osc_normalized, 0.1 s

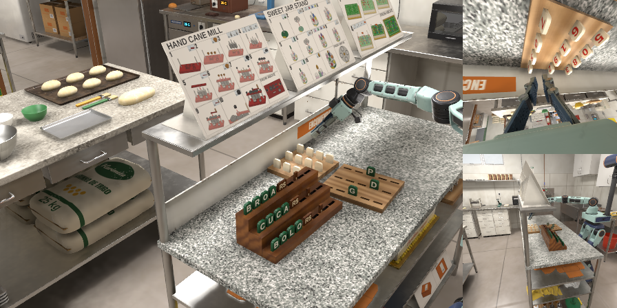R 814 -227 141, 58 30 -76, -47 88 -1, 15. Base. Camera -132 1391 1046, 58 -66 -48, -76 -65 -4

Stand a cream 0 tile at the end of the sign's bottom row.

[0.000, 0.000, 0.000, 0.000, 0.000, 0.000, 0.79, 0.006, -0.070, 0.000]
